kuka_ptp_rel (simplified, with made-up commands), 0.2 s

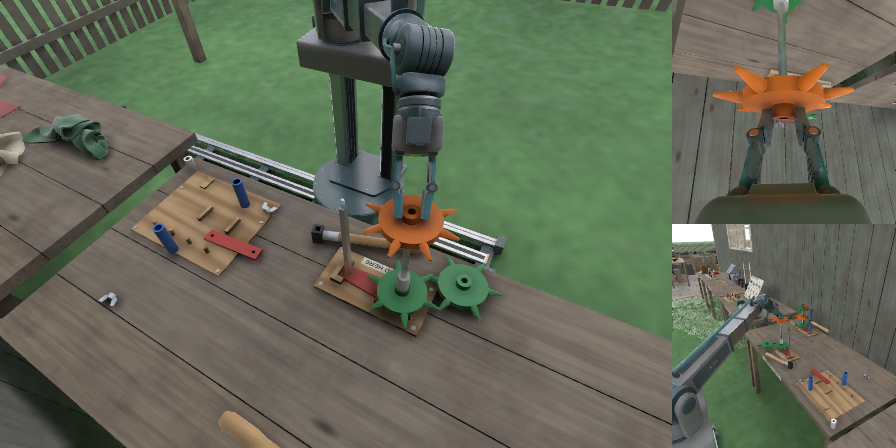R joints -40 101 131 149 -15 -58 20, 757 527 1047, 65 27 -71, -38 92 0, 27. Torso joints 583. Base. Camera 1124 645 1465, -53 -38 -76, -51 86 -7

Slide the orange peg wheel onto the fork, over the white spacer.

PTP_REL {A1 0.00, A2 -1.42, A3 -1.4, A4 -1.5, A5 -0.24, A6 1.37, A7 0.43}
GRIP(0.0)
